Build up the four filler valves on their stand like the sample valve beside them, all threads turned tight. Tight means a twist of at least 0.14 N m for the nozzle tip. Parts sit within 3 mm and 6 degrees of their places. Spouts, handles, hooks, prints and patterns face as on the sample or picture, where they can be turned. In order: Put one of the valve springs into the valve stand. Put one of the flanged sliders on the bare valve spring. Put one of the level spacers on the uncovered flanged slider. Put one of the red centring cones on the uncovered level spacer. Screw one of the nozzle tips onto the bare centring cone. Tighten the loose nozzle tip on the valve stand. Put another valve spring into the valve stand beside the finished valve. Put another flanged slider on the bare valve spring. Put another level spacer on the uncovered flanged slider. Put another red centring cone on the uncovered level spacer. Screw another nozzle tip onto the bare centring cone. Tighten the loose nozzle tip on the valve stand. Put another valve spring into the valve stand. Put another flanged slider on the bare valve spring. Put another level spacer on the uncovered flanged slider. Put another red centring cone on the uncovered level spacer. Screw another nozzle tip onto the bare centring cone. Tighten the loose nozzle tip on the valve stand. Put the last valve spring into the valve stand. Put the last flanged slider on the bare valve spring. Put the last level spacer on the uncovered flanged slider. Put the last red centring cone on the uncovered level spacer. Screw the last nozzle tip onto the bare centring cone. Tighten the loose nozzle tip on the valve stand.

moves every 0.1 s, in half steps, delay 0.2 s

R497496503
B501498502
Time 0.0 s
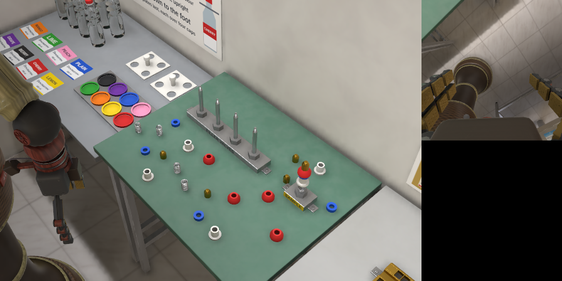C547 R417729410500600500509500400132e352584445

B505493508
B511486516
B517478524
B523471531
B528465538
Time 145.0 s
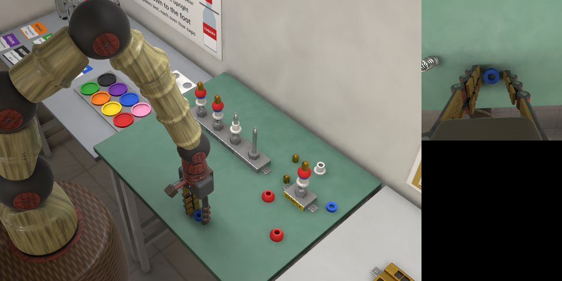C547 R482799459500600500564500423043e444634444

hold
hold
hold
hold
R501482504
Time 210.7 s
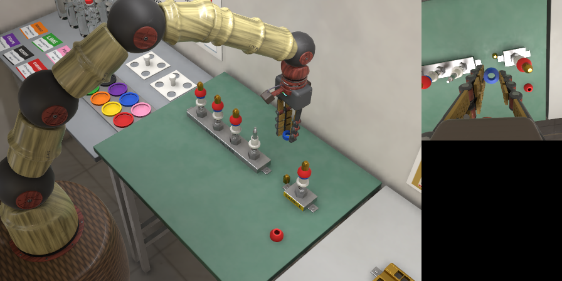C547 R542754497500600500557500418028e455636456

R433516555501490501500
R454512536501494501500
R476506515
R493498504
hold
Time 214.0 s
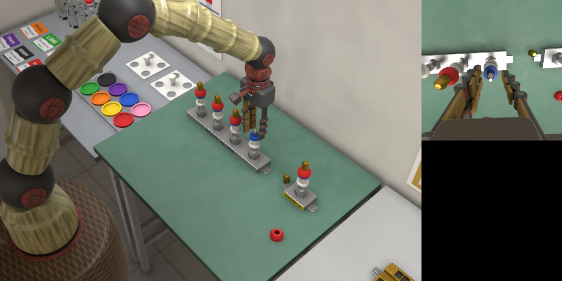C547 R525766511500600500564500423042e451637463

R515490407
R519512388
R521522387
R518530390
R515536393
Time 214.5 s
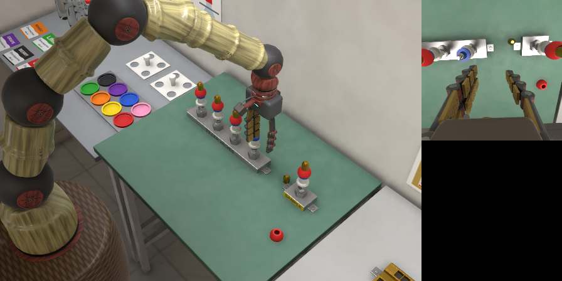C547 R529764489500600500564500423055e451633452

R516538394
R515542395
R515548398
R515552401
R515556404
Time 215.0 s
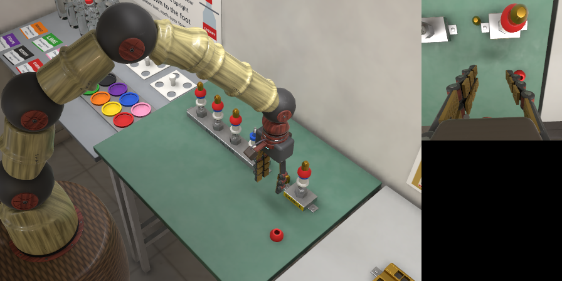C547 R533776461499600500564501423055e457636440

R513562414
R509556438
R505544465
R499522487
hold
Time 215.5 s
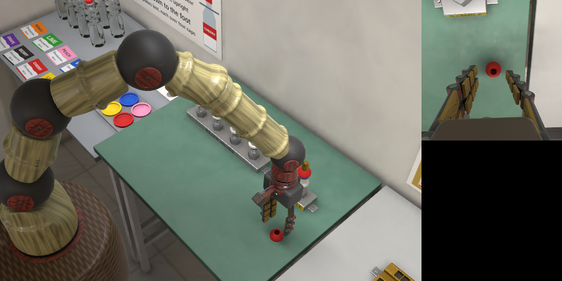C547 R537790442499600501564501423055e465643433

hold
R497496500
hold
hold
hold
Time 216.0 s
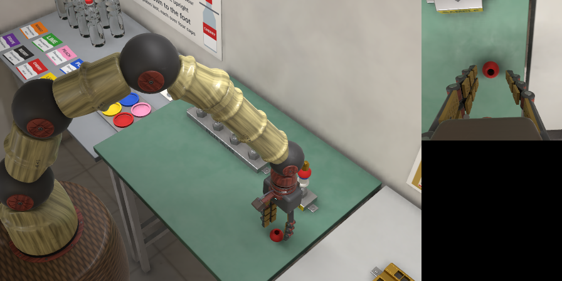C547 R537792441500600500564500423055e466645432

hold
hold
R497520503
R496540504501500499460
R494538503500500500460
R499518501500500500460
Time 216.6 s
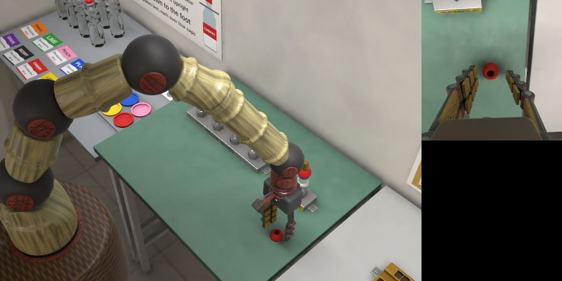C547 R537795442500600500564500423055e467646433

hold
R496500499501500499460
R497496500500500497460
R497496500500500500462
hold
